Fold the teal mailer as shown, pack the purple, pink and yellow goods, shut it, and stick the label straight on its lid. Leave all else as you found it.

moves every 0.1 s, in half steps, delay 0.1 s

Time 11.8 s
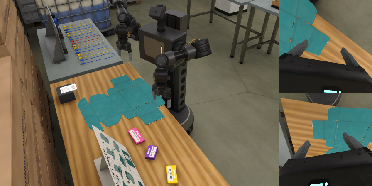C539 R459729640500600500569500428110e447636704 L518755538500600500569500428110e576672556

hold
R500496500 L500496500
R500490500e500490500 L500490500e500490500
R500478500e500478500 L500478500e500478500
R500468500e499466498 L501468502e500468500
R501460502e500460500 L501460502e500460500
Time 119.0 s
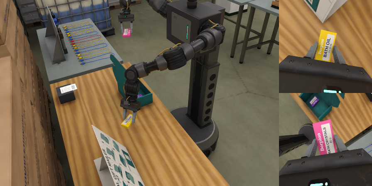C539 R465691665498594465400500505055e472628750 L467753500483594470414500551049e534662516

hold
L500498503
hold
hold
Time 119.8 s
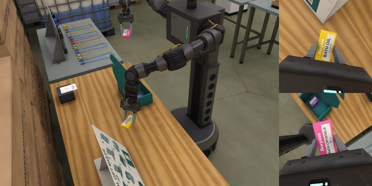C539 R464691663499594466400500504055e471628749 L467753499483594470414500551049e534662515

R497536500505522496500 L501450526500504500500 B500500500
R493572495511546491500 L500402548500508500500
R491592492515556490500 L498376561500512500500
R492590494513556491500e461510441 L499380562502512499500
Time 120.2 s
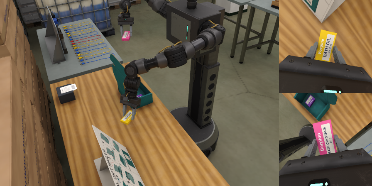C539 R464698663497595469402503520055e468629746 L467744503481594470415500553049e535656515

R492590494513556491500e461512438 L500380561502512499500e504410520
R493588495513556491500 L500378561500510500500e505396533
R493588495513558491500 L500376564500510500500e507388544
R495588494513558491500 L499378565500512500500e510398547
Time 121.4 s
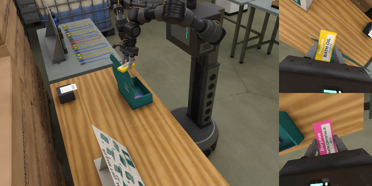C539 R460748659500600500472500596055e449647710 L467694557475594476431500572049e534611543

L501498635500512500500
L500504630500512500500
L499522620502512499500
L500546606501512502500
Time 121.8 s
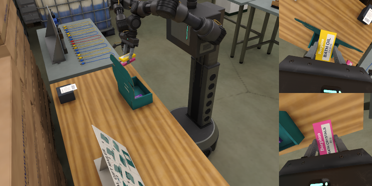C539 R460748659499600500472500596055e449647710 L468694585474594478437501578049e528610560

L502584565501512502500e462544539
L501616526500512500500e460562509
L498632501502512499500e454586487
L499634496503512500500
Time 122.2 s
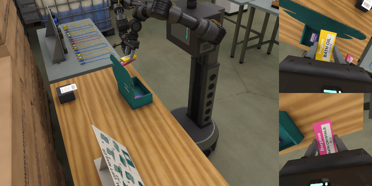C539 R460748660499600500471500596055e449647710 L468713601472594480445501583049e517623568

L500634497501512502500
L501634502500512500500
L503632503500510500500e471614491
L501622502498510501500e478618487
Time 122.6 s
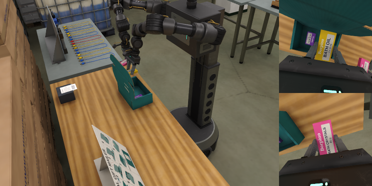C539 R460748659500600500471500596055e449647710 L468737600471594483451500587049e511638567

L500578497e489580488
L500530497
hold
hold
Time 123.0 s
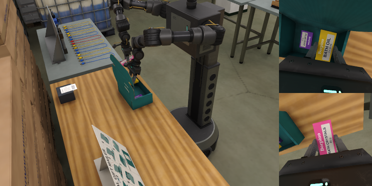C539 R460748659500600500471500596055e449647710 L467755600470594484455500589049e509655565

hold
hold
R499500498
R499498496 L500500497
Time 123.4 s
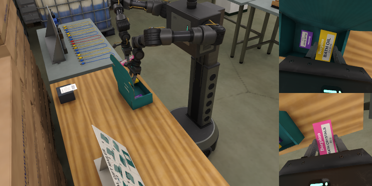C539 R460748659500600500471500596055e449647710 L468754601469594484455500589049e509655565

hold
R500498497
hold
hold
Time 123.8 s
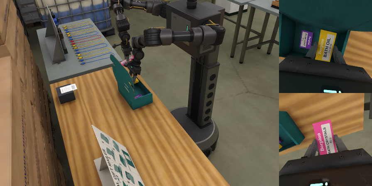C539 R460748659499600500471500596055e449647710 L468754600469594484455500589049e509655565

hold
L500498500502502499500
L498504501
L497540500
L498578501e497578497
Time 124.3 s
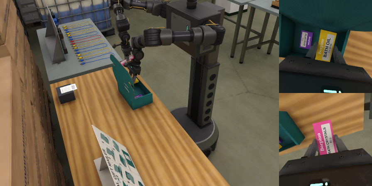C539 R460748659500600500471500596055e449647710 L467755600470594485456500590049e508657565

L500598500e499598496
L500596500e506604492
L502572499
L503546500500500503510
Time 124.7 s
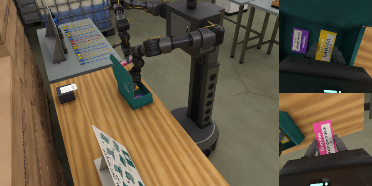C539 R459748659500600500471500596055e449647710 L467773600470594485456500590049e508673564

L501522502
hold
hold
hold
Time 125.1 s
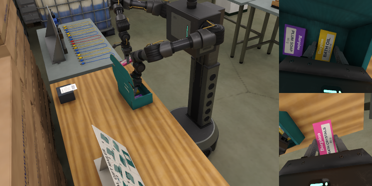C539 R459748659500600500471500596055e449647710 L467779601469594485456500590059e509679565

hold
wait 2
L503498500
hold
hold
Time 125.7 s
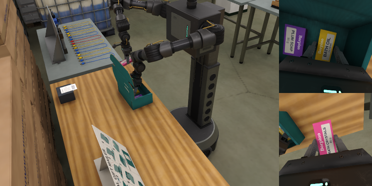C539 R459748659500600500471500596055e449647710 L467779600469594485456500590059e509679564

hold
L500462500
R506500495 L500422500
R534500460497496505500 L498394501
R564498422495492512500 L506394495502500499500
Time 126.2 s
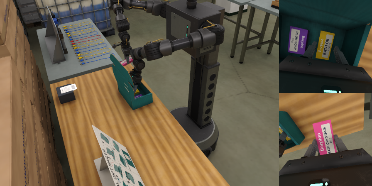C539 R460748658499600500471500596055e448647706 L467769601469594485456500590059e509670562

R580498400493492517500 L535424458505498493500
R581498392492492518500e517494338 L567462419506494489500
R560498383492490518500 L583484398509492486500
R530498380493490519500 L586488398508492485500e553480384
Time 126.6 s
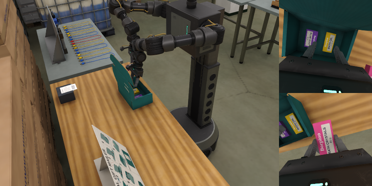C539 R474748640489599495466501594055e449647683 L474755593473595487454499589059e512662551

R495510379492490518500 L587488399508492485500e561476388
R467520380492490518500 L587486402508492485500
R449530385492490518500 L587486402510490484500
R446534393493492517500 L586488401510490484500
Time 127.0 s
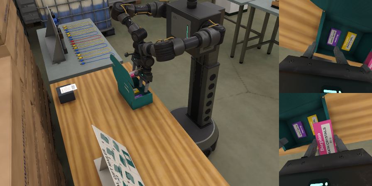C539 R473750612475596489459500591055e457651655 L493752570484598492449499586059e528657522

R463524431494494511500 L587488399508492485500
R485508474 L586486401508492485500
R496500501498500501500 L586484403508492485500
L581484413508492485500e605486434
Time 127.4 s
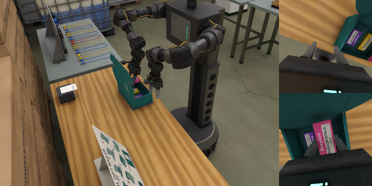C539 R467755600470594485455500590055e459655651 L511749548495600498443499582059e549655503

L552490444e568488462
L520498477e525494489
Re503492497
hold
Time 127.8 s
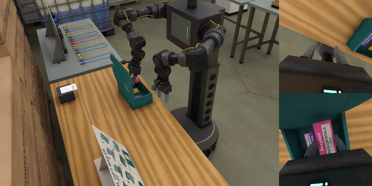C539 R468755600470594485456500590055e459654651 L520748538500600501441499581059e558654498

hold
hold
L502500499
hold
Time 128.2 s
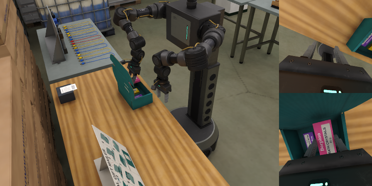C539 R467755601470594485456500590055e459654651 L519747539500600500441500581059e558653498

L499500498
R501498502
hold
hold
